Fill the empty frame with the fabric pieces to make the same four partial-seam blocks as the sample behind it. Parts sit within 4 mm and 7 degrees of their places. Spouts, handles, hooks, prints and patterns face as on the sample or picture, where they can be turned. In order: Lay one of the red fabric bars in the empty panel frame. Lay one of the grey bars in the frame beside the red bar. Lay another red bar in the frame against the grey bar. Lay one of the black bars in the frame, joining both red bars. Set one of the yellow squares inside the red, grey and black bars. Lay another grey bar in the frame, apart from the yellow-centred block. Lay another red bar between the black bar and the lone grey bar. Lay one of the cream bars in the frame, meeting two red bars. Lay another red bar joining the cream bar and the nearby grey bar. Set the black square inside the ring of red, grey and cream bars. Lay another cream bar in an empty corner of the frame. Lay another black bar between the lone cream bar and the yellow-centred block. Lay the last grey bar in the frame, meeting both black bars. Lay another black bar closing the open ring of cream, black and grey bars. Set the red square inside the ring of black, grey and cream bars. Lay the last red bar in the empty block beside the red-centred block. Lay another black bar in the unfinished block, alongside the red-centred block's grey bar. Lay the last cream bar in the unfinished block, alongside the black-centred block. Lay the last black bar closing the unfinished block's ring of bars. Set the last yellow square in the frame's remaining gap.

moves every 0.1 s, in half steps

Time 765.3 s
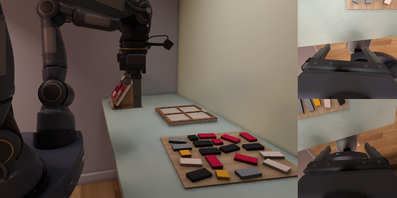C514 R492533395500600500506500400110e438460340 L478534479500600500507500400110e401461481

R498498498 L498498498
R498494498 L498494500
R498482500e500482500 L498482500e500482500
R498472500e500470500 L498470498e500470500
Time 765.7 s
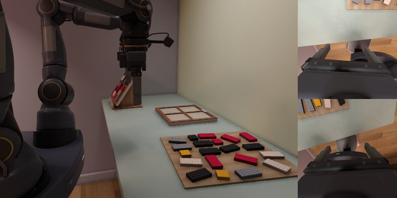C514 R492530395500600500506500400110e438459340 L478531479500600500507500400110e401460481

R496472500e500470500 L496472498e500470500
Re500486500 Le500486500
L498496500
hold
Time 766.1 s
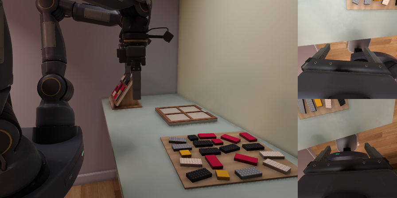C514 R492528395500600500506500400110e438455340 L478529479500600500507500400110e401456481

hold
hold
B501500503
R498498498 B503502515
B507504532
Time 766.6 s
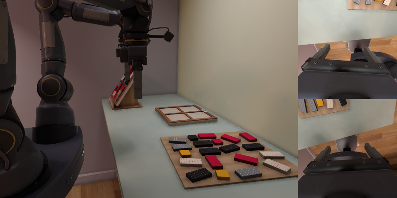C514 R493528398500600500509500400110e440455341 L476528481500600500510500400110e400456481

B511507548
B514508559
B515509566
B515509567
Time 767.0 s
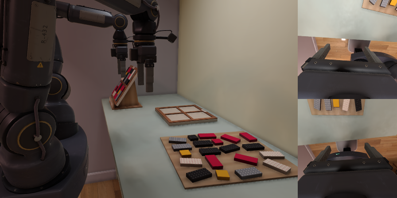C514 R497528416500600500524500403110e454455352 L468529496500600500525500403110e392456484

B514509563
B512507552
B508505536
B504502519
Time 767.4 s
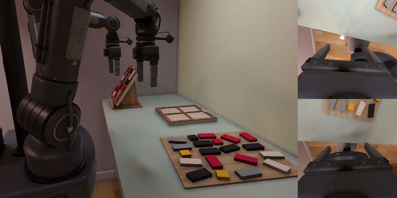C514 R498528436500600499540500408110e466455365 L457529510500600500540500408110e384456486

hold
hold
hold
hold
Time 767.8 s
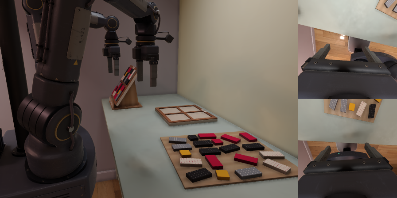C514 R498528436500600500540500408110e466455366 L456529510500600500540500409110e383456486

hold
hold
hold
B501500503
B502501509
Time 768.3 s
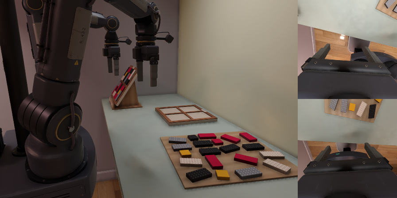C514 R498528437500600500541500409110e467455366 L456529510500600500541500409110e383456486

B504503519
B506504529
B508505538
B510506546
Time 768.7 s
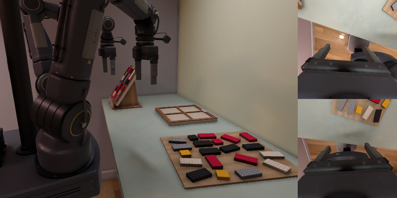C514 R497528446500600500547500412110e471455374 L450529516500600500548500412110e379456486

B512507555
B513508560
B514509567
B515510574
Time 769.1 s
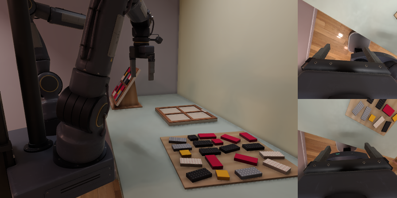C514 R492528470500600500565500424110e480455391 L431529529500600500565500424110e369456485

B516511578
B517511580
B517511580
B518511583
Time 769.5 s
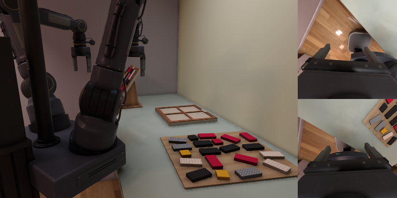C514 R481528493500600500579500439110e487455416 L409529538500600500579500439110e357456481

B517511580
B517511579
B516510575
B516510574
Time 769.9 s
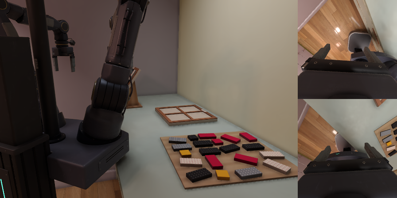C514 R462528518500600500592500462110e488455442 L381529542500600500592500462110e346456475

B514509568
B513508562
B512507555
B510506546
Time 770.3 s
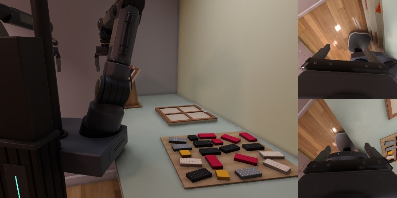C514 R445528531500600500598500479110e484455462 L361529541500600500598500479110e338456468

B508505537
B506504528
B504503519
B502501510
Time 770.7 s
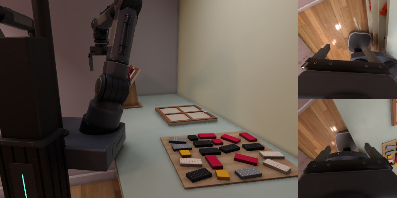C514 R438528536500600500599500486110e481455472 L353529539500600500599500486110e335456464

hold
hold
hold
hold
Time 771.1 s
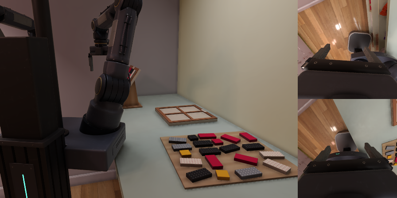C514 R437528536500600500599500486110e481455472 L353529539500600500599500487110e335456464

R514504495
R531510489500500500496
R558518483500496500500
R580526477500494500492
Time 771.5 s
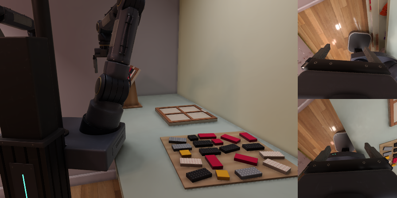C514 R446531534500600500599500488109e484455469 L353529539500600500599500487110e335456464

R595530474500490500500
R599532471500486500496
R601534471500484500500
R601534471500484500496
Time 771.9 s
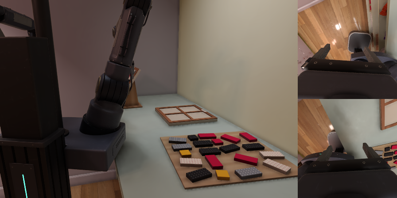C514 R467538528500600500600500498095e490455459 L353529539500600500599500487110e335456464

R603534469500482498500
R601534469500482498496
R597534469500484500500
R599534469500484500496
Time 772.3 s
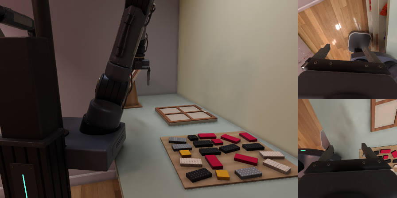C514 R489546522500600500599501511087e493456451 L353529539500600500599500487110e335456464

R599534467500484498500
R600534465500482498496
R600534463500482498500
R600534463500482498497
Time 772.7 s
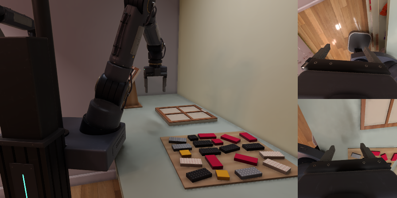C514 R511554514500600500597500524080e493456449 L353529539500600500599500487110e335456464

R596534465500484500500
R598534463500484500496
R598534461500482498500
R598534459500482498496
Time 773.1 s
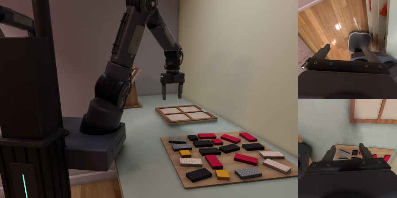C514 R532561506500600499593500536072e494457454 L353529539500600500599500487110e335456464

R596534457500482498500
R594534458502482498496
R594534456502484498500
R595534454500484500496
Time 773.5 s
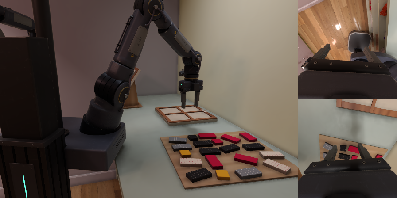C514 R550568498500600500589500546068e500460464 L353529539500600500599500487110e335456464

R593534454500482500500
R593534454500482498496
R593534452500482498500
R593534452500482498496
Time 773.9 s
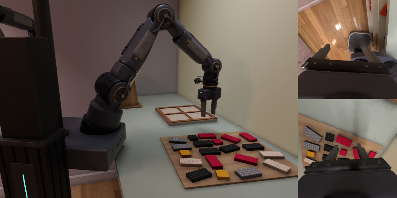C514 R573577487500600500581500558056e512468472 L353529539500600500599500487110e335456464

R591538452500484498500
R584542455500486498496
R570552462500490500500
R549558472500494500496e547558508
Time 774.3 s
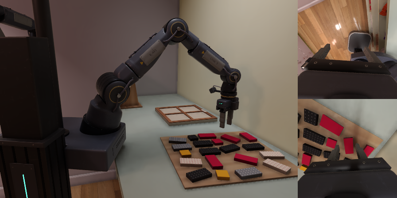C514 R589586479499600500576501565052e526481473 L353528539500600500599500487110e335456464

R526546484e529538509
R509528493e514520505
R500510498
hold
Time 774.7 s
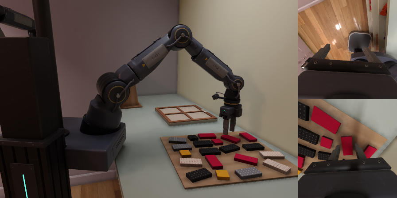C514 R592593478500600500576500566048e530487474 L353528539500600500599500487110e335456464

hold
R498498500
hold
hold
R496496500
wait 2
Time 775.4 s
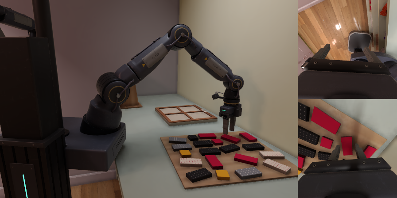C514 R592593478500600500576500566048e530487474 L353528539500600500599500487110e335456464

R498498498
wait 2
R496510498
R494522495
R494526495
R496520498
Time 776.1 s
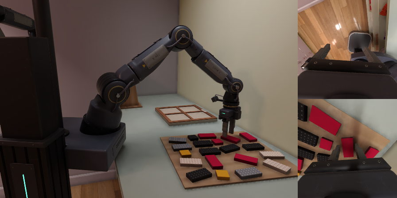C514 R592596477500600500576500566048e531489475 L353528539500600500599500487110e335456464

R498514498
R498508498500500500486
R500502498
hold
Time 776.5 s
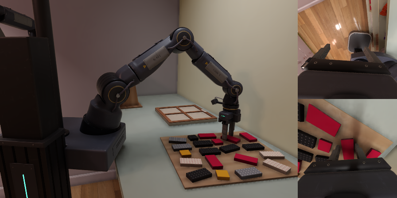C514 R591599477500600500576500566048e532490475 L353528539500600500599500487110e335456464

hold
hold
hold
R498500498500500498493
hold
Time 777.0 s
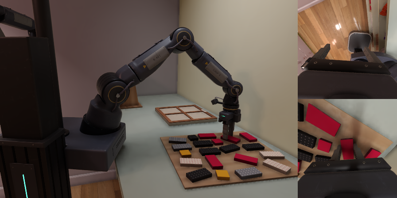C514 R592599477500600500576500565039e532490475 L353528539500600500599500487110e335456464

R498500500500500500504
hold
hold
R498484498
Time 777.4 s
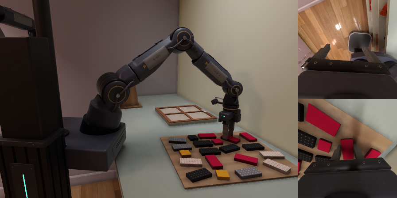C514 R592599477500600500576500566039e532490475 L353528539500600500599500487110e335456464

R496468502
R489446515500502500500
R479438534500506500500
R466446561500512500500
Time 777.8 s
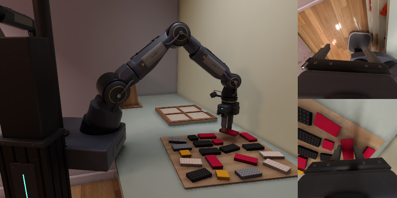C514 R590590481500600500577500564039e527484475 L353528539500600500599500487110e335456464

R455466576500516500500
R452482588500518500500
R450492588500518500500
R450498586500518500500
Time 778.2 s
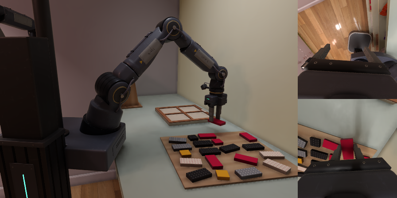C514 R581585497500600500584500555039e520479482 L353528539500600500599500487110e335456464

R450498586500518500500e470496545
R450498588502518500500
R450498590502518500500
R450498588500518500500
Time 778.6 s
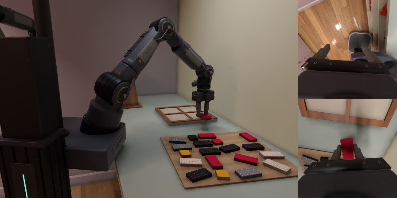C514 R569585519501600500591499541039e514478491 L353529539500600500599500487110e335456464

R450500586500518500500
R450502588500518500500
R452504586502518500500
R455512580502514500500
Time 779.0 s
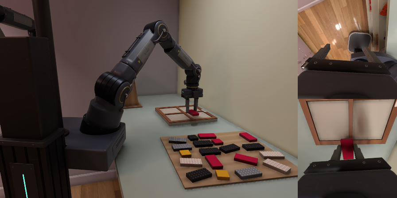C514 R559586538501600500596500529039e508481501 L353529539500600500599500487110e335456464

R462520569502510500500
R476522544500506500500
R488518519
R496510504
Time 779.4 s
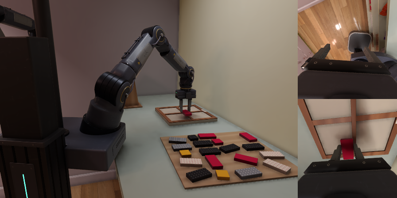C514 R553590548501600500597500524039e505485507 L353529539500600500599500487110e335456464

R498506500
hold
hold
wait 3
R500496496
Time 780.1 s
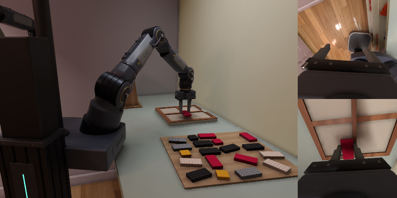C514 R553591548500600500597500524039e505486507 L353529539500600500599500487110e335456464

hold
hold
hold
hold
R498504500
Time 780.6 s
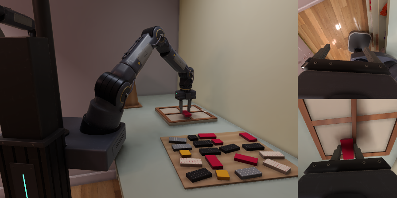C514 R553591548500600500597500524039e505485507 L353529539500600500599500487110e335456464

R496508502
R498508500
R498508498
R498508498
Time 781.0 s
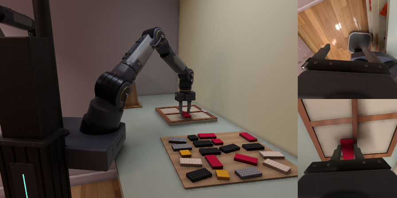C514 R553594548501600500597500524039e506486508 L353529539500600500599500487110e335456464

R500508498
R500508500e497510510
R498510500
R498510498
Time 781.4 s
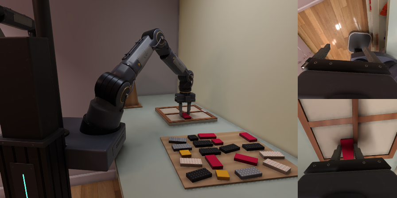C514 R553596549500600500597500524039e505488509 L353529539500600500599500487110e335457464

R500508498
hold
hold
R498500498500500500510
R498500498500500500505
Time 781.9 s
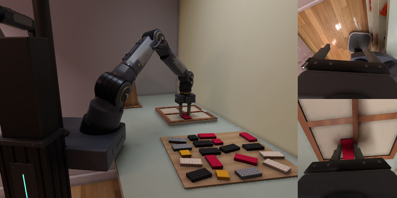C514 R553597548500600500597500524039e506489510 L353529539500600500599500487110e335456464

hold
hold
hold
hold
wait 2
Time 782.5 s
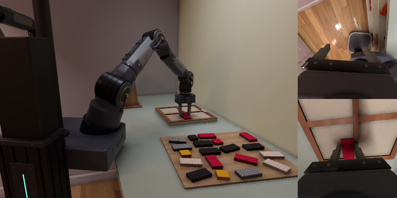C514 R553597548500600500597500524044e506489510 L353529539500600500599500487110e335456464

R498482496
R497464490500502500505
R495460471500514500500
R490464455500528500500
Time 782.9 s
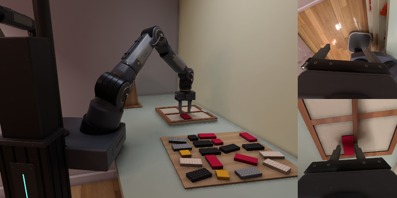C514 R552591546500600500598500520044e504484507 L353529539500600500599500487110e335456464

R487476447500536500500
R487484449500538500500
R488492451500538500500
R490494451500538500500
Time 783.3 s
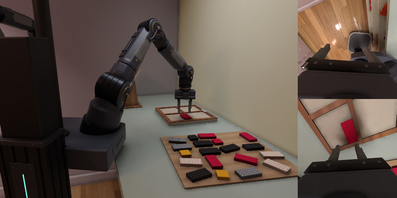C514 R550588535500600500600499492049e501477502 L353529539500600500599500487110e335456464

R488496451500538500500
R489498449500538500500
R488498451500538500500
R488498451500538500500
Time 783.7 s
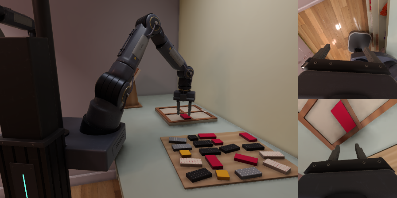C514 R548588526500600500595500468049e499473498 L353529539500600500599500487110e335456464

R489498449500538500500e489486491
R489498449500538500500
R489498449500540500500
R489498449500540500500
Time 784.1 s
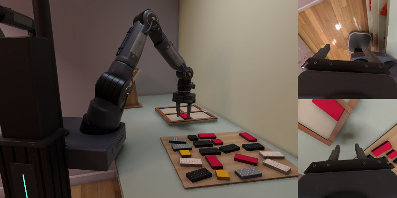C514 R545587515501600500582500442049e497470495 L353529539500600500599500487110e335456464

R488498451500538500500
R490498451500536500500
R488500451500538500500
R488500451500538500500
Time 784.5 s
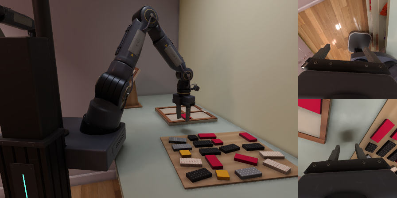C514 R543587505501600500562500421049e496467491 L353529539500600500599500487110e335456464

R489498449500538500500
R490498451500538500500
R490500451500538500500
R489500449500538500500
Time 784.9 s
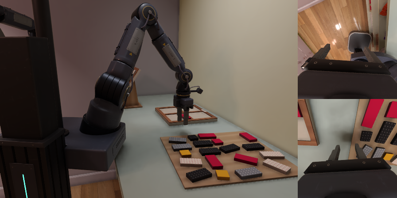C514 R541587493501600500533500406049e496465488 L353529539500600500599500487110e335456464

R489500449500538500500
R488500451500538502500e497496494
R488502451500538500500
R489504449500538500500
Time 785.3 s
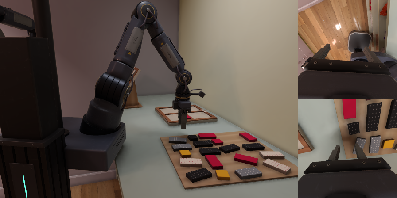C514 R538588483500600500505500400049e495464485 L353529539500600500599500487110e335456464

R487510445500536500500
R487516443500532500500
R490520455500518500500
R493522471
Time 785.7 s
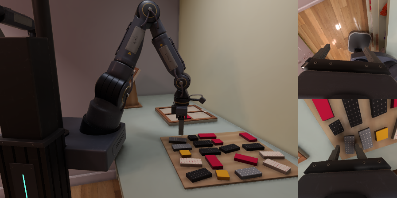C514 R536591472500600500483500401049e499464482 L353528539500600500599500487110e335456464

R497514488
R498504496500500500500
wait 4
R500500500
hold
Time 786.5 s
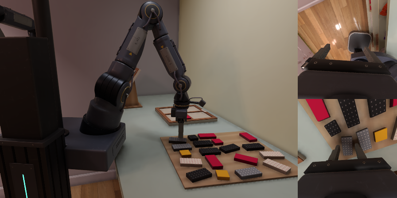C514 R536593471500600500483500401049e501465481 L353529539500600500599500487110e335456464

hold
hold
R500512500500502500500
R500522500
R500524498500502500500
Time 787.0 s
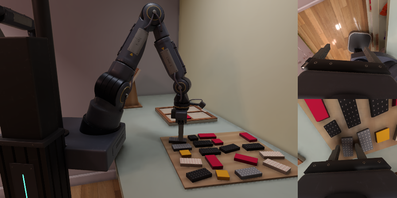C514 R536596471500600500482500402049e503467483 L353529539500600500599500487110e335456464

R498520498
R498514500
R498508500500500500485
R500504498
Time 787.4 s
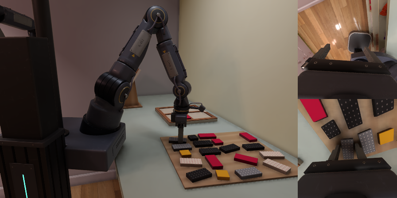C514 R536599471500600500482500402049e507469483 L353528539500600500599500487110e335456464

R500502498
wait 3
R498500500500500500493
hold
R498500498500500500504
hold
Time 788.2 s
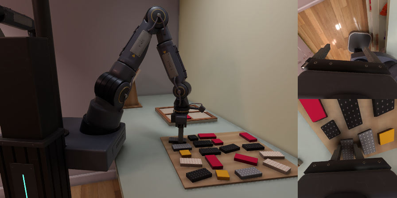C514 R536600471500600500482500402039e507469483 L353529539500600500599500487110e335456464

R500496498
R500482500
R500464504
R502446526500494500500
